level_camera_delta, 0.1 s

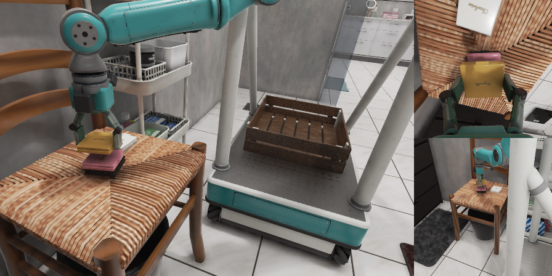R -222 296 506, 0 100 0, 100 0 -4, 71. Camera 836, 3 47 88, 100 -7 0

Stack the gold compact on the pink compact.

R501510501500500500489
